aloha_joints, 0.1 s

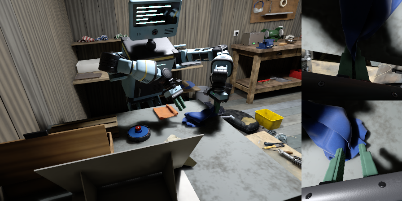R joints 140 20 -113 115 -117 56 81, 521 -2 89, 52 26 -82, 45 -89 0, 26. L joints 131 29 -109 80 -78 78 -53, 596 178 55, 0 0 -100, -98 19 0, 2. Torso joints 360. Base. Camera 1285 -496 558, -84 34 -42, 40 91 -7
[2.286, 0.499, -1.897, 1.393, -1.361, 1.368, -0.919, 0.02, 2.448, 0.354, -1.980, 2.011, -2.044, 0.982, 1.408, 0.24, 0.360, 0.000, 0.000, 0.000]

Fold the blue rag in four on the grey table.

[2.285, 0.498, -1.897, 1.390, -1.359, 1.370, -0.921, 0.00, 2.444, 0.337, -1.981, 1.975, -1.975, 0.980, 1.357, 0.18, 0.360, 0.000, 0.000, 0.000]
